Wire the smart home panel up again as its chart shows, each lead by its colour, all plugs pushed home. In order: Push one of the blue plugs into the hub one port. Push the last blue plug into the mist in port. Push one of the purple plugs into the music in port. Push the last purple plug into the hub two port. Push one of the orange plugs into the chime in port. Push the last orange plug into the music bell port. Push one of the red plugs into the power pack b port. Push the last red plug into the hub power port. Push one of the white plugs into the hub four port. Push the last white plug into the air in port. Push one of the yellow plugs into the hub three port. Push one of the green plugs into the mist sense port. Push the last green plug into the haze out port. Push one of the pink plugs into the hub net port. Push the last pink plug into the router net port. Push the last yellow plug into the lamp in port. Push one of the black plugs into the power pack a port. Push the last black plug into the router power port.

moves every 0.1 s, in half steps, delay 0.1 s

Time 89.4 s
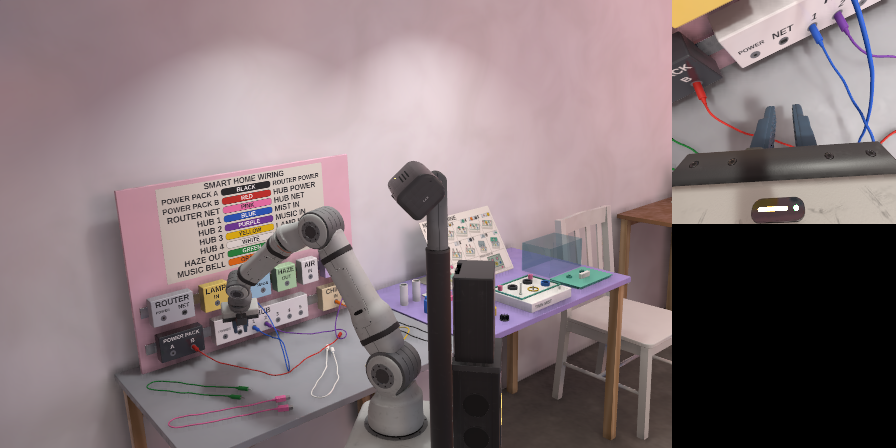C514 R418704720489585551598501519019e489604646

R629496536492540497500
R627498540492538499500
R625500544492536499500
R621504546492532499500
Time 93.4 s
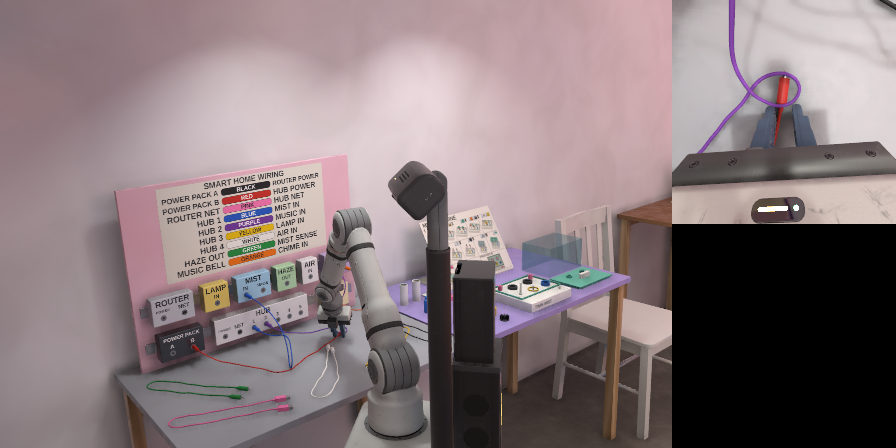C514 R489733763510590543597500477019e506613677

R500500500500500500490
R500500500500500500490
R500500500500500500495
R500498500500500500495
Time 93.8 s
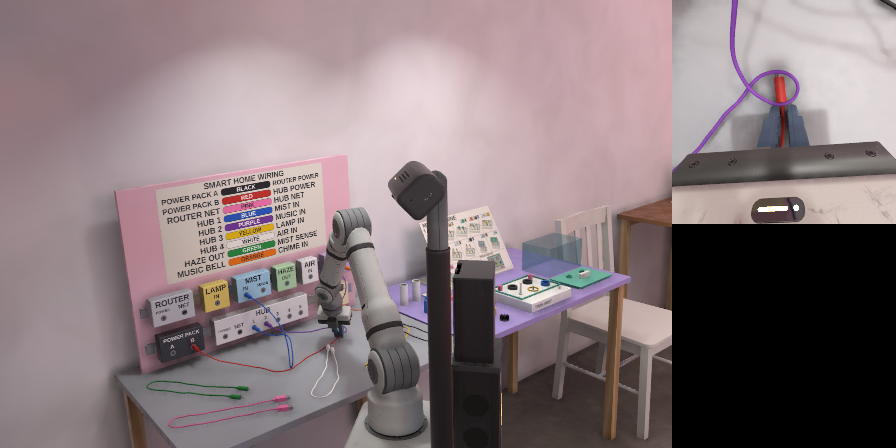C514 R489733763510590543597500477009e506613677

R500498500500500500495
hold
hold
hold
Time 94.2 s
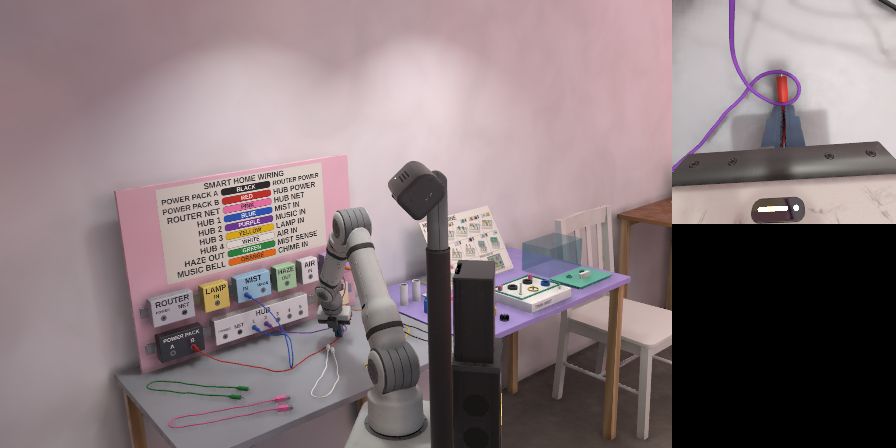C514 R489733763510590543597500477003e506613677

R500502500500500500490
hold
hold
R500500500
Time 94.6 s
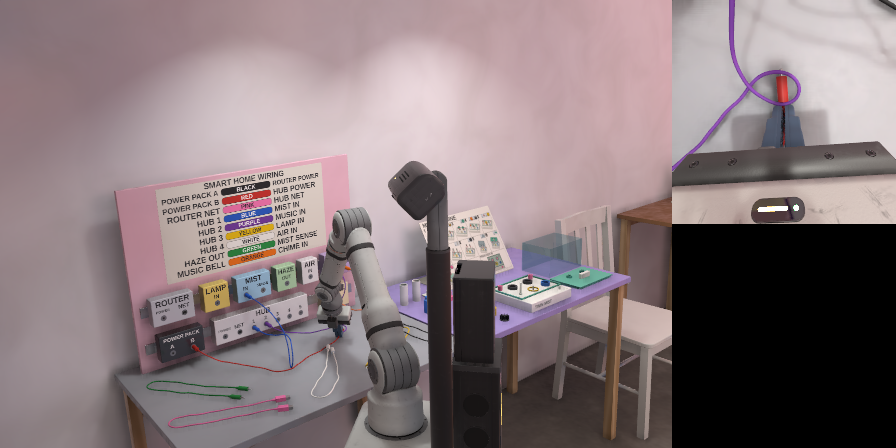C514 R489733763510590543597500477002e506613677

hold
hold
hold
R500500500500500500517
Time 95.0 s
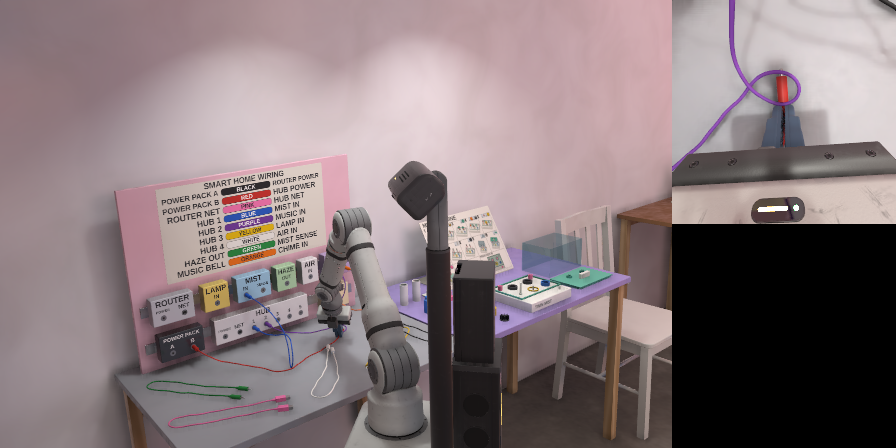C514 R489733763510590543597500477002e506613677

hold
hold
hold
hold
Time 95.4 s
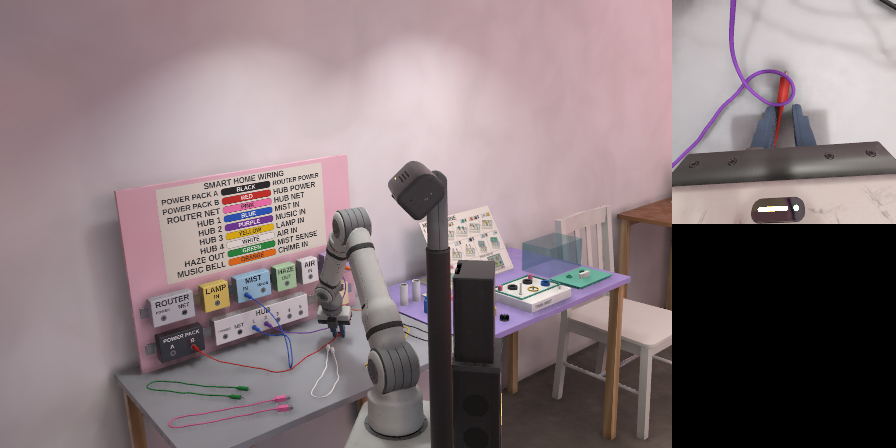C514 R489733763510590543597500477019e506613677

hold
R500498496
R497496486
R495496478
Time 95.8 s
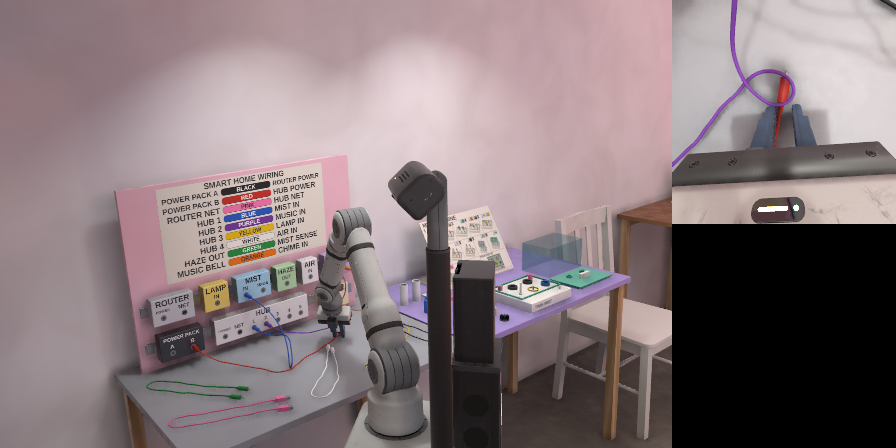C514 R489733762510590543597500477019e506613677

R494498474
R494500476
R494500474
R494498476
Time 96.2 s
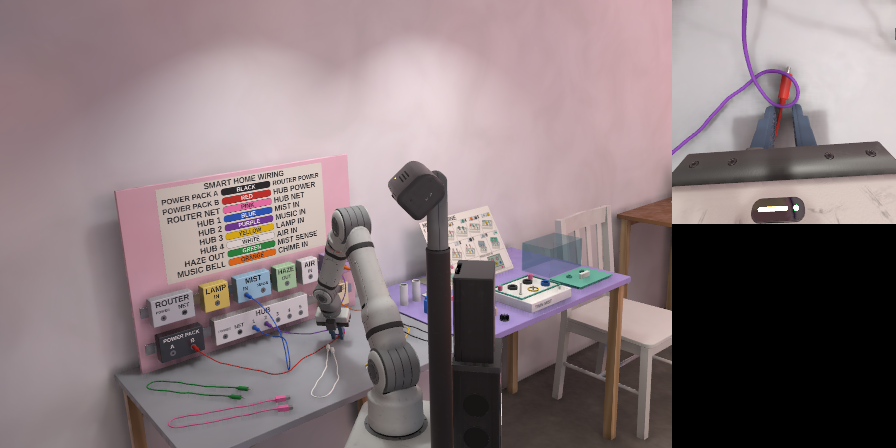C514 R487733756510590543597500477019e505611674

R494500476
R494500476
R494500474
R495498478
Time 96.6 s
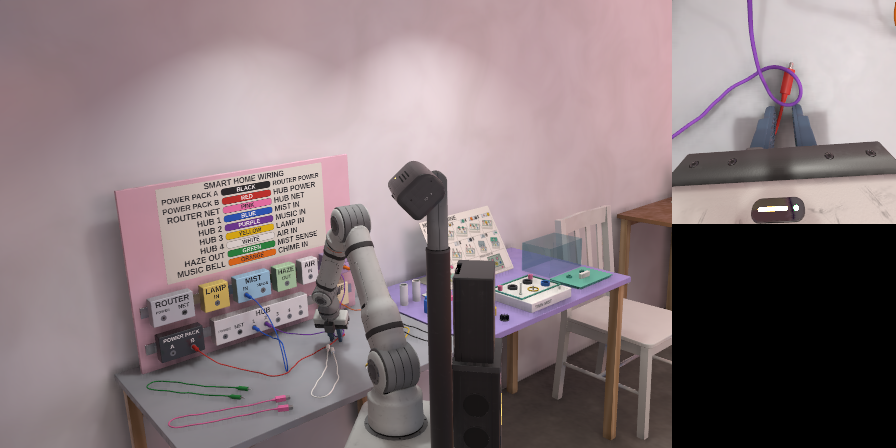C514 R486733751510590543597500477019e505609671

R497496490
R500490498
R500482500
R500476500
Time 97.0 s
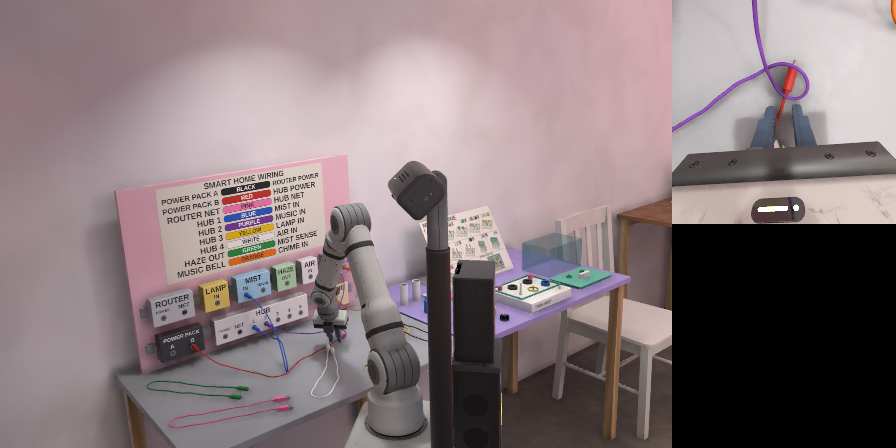C514 R486730750510590543597500477019e505608669

R500470500
R502466500
R502462500
R502464502
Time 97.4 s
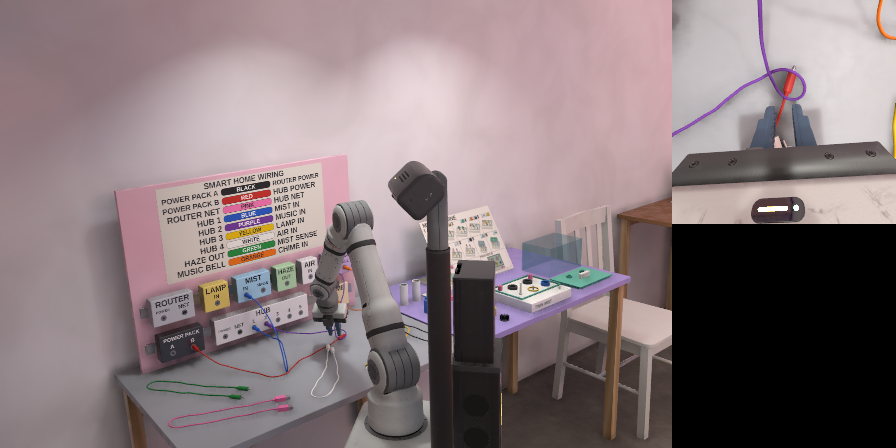C514 R486724750510590543597500477019e507605665

R502466504
R500474504
R500484502
R500496500
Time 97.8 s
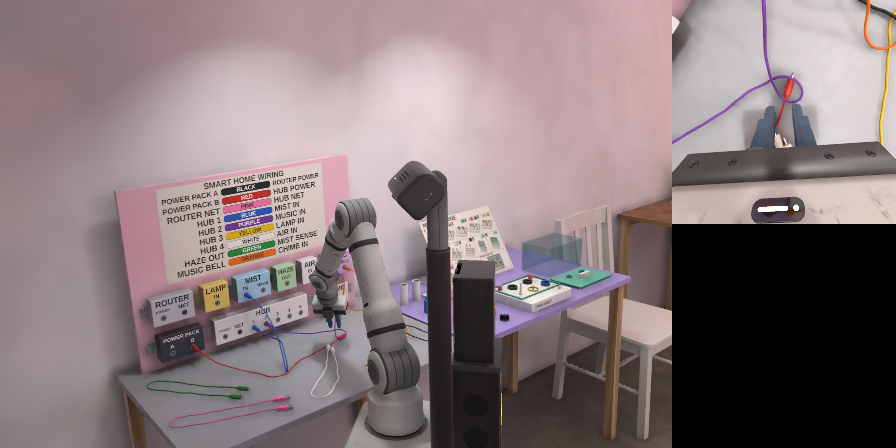C514 R486718750510590543597500477019e508604662

hold
hold
R507502510500510500503
R514502523498522502500
R521506539498532502500
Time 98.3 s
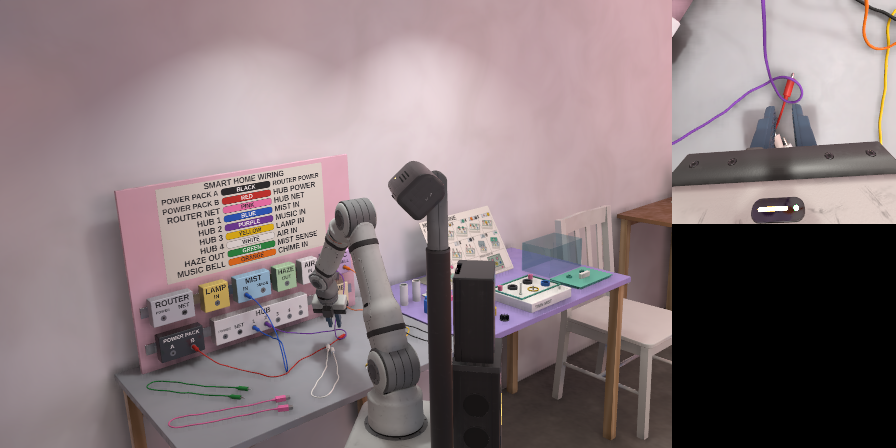C514 R487719752512590542596500472022e508605664

R525510546498536500500
R527520546498538500500
R527528544500534500500
R522538537500522500500
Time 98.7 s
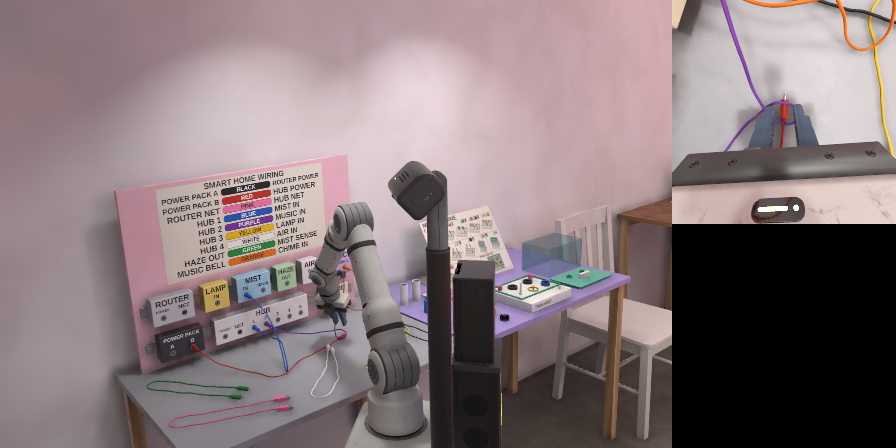C514 R492722761521591536586500449022e506611674

R516542527
R511542515
R506536508
R500526502
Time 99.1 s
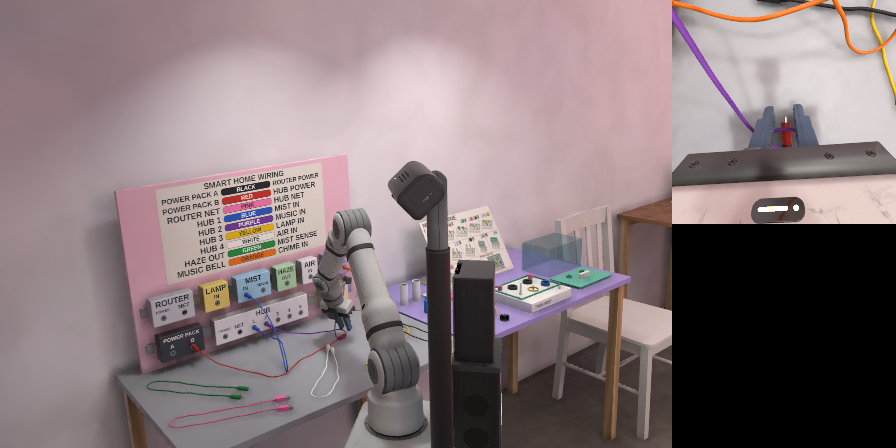C514 R496730766524591535582500443022e505616680

R498516496
R493506488
R489502483
R485500481
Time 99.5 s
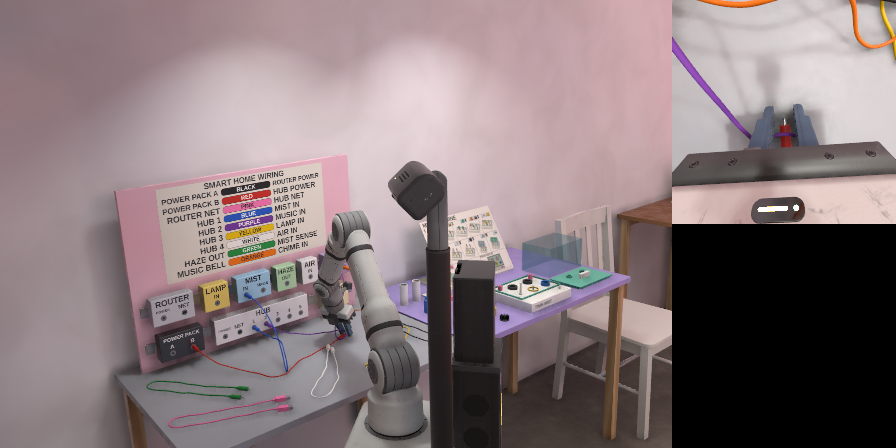C514 R495733765524591535582500443022e504616680

R487500479
R487500481
R489500483
R493500488
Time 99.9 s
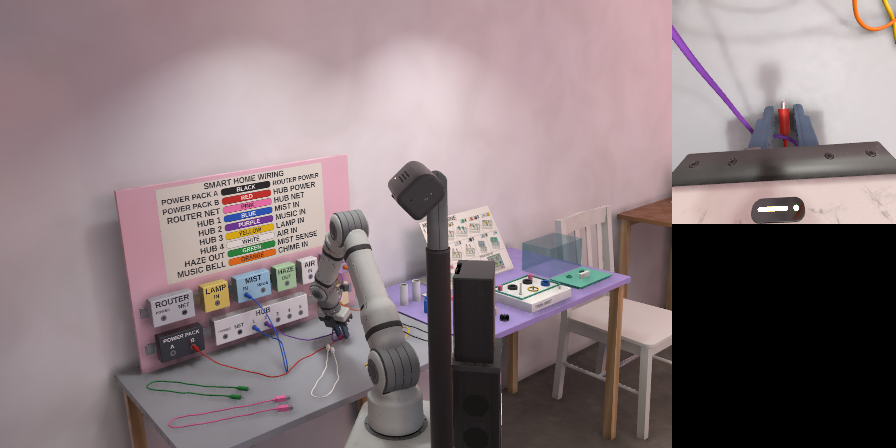C514 R492733761524591535582500443022e503615678

R495500492500500500478
hold
hold
hold
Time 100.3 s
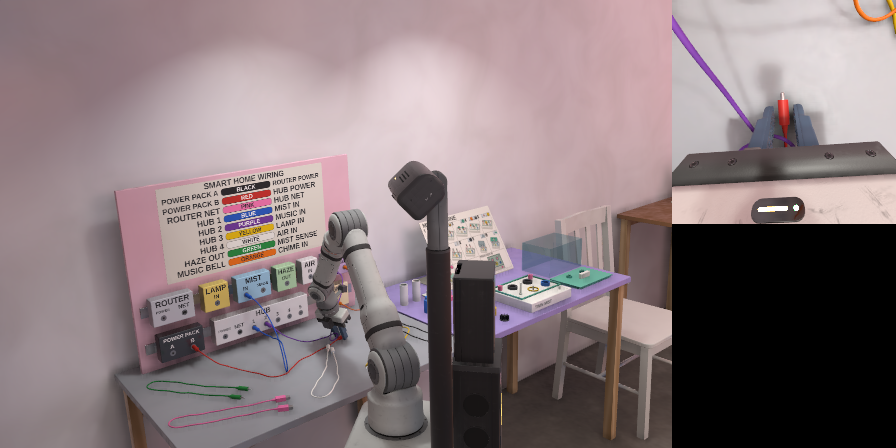C514 R491733759524591535582500443017e503615678

hold
hold
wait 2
R499486508
R497472514
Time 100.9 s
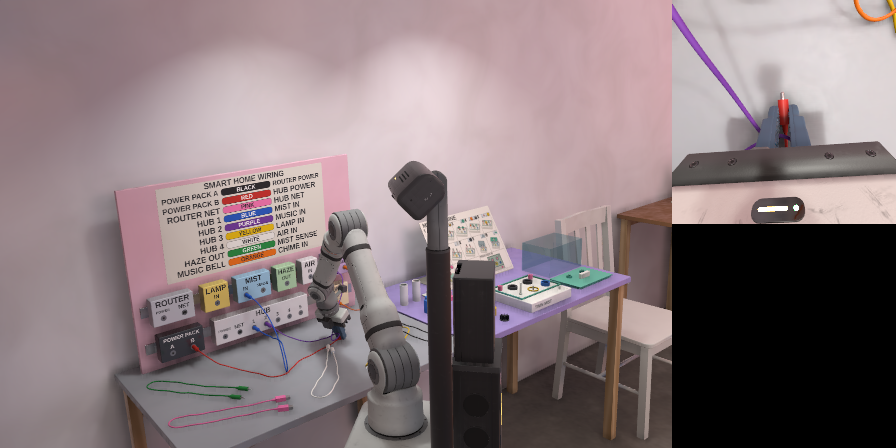C514 R491733760524591535583500444011e503615678

R502458502
R511452479
R524446440
R532444408
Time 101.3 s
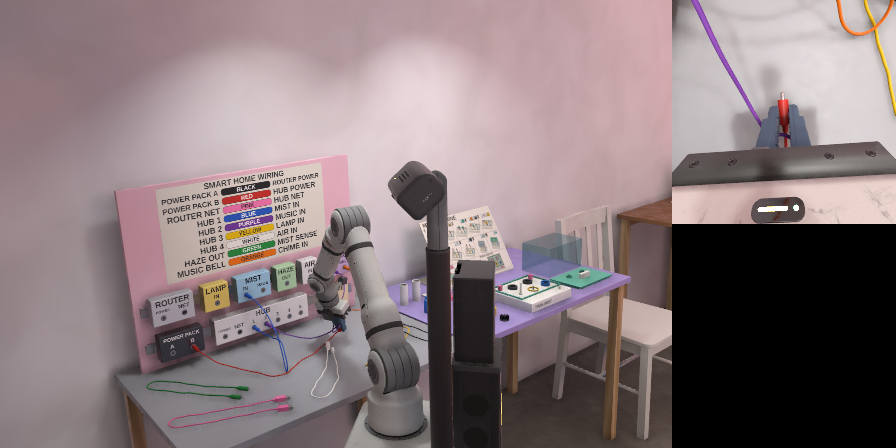C514 R493723755524591535583500444011e506609670

R529450386
R520460376
R506470371498496500500
R492474370498490500500
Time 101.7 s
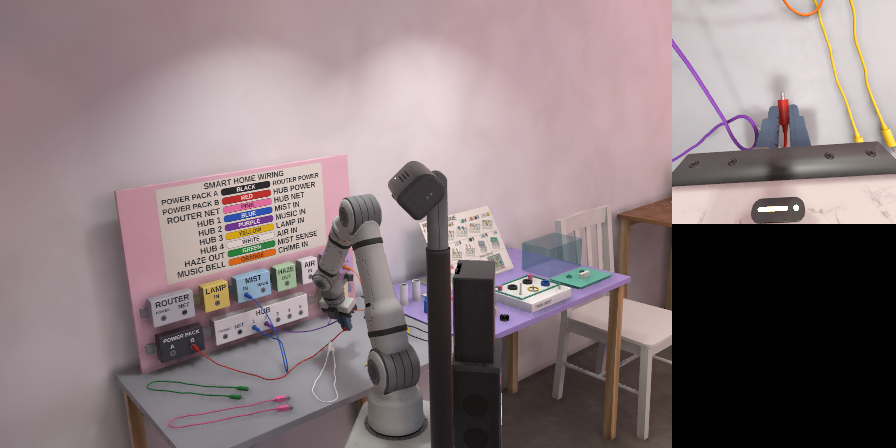C514 R497714731523590536583501445011e513597649

R476478373498482498500
R458480378498476498500
R439484386498470500500
R421486395498466502500
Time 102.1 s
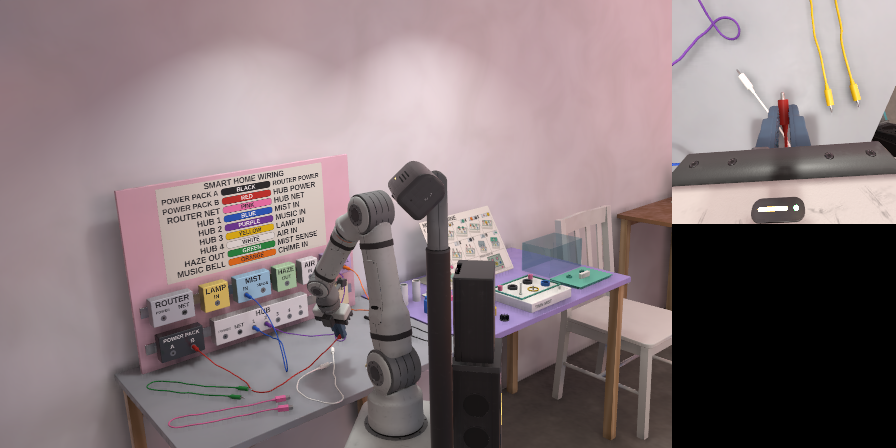C514 R489710706518590539591500459011e519593629

R402490412498460500500
R387492431498456500500
R373494456498454500500
R364496477498454502500
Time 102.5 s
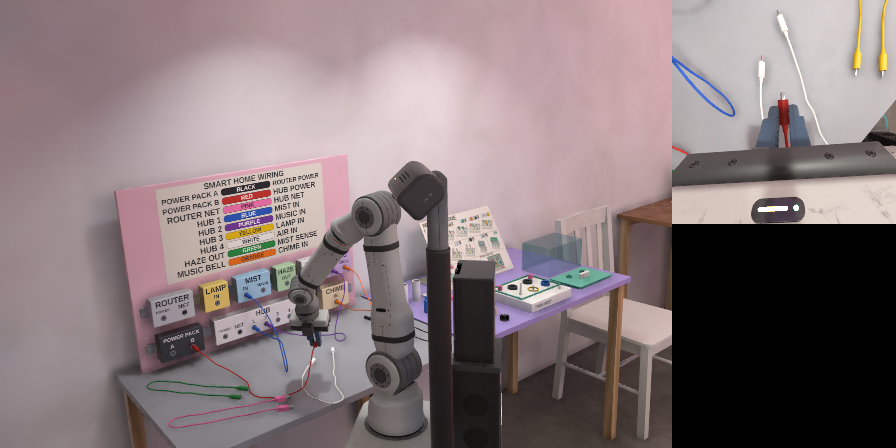C514 R467708691506590543599499487011e519592625

R362498501498454502500
R363502521498454502500
R366506543500456500500
R373508558500458500500
